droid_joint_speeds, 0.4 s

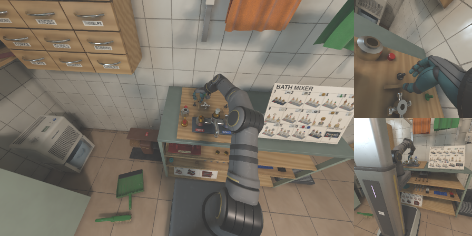R joints 11 58 22 52 14 49 -60, 659 87 820, 0 0 -100, 63 78 0, 30, tips 13 18 105, 18 60 105, 3 61 105. Torso joints 438. Base. Camera 16 166 1405, 63 6 -77, 9 -100 0

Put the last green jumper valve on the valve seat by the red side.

[0.15, 0.05, -0.01, -0.05, 0.02, 0.02, -0.06, 0.62, 0.000, 0.000, 0.000, 0.000, 0.000, 0.000, 0.000, 0.000, 0.000, 0.000, 0.000, 0.000, 0.000]
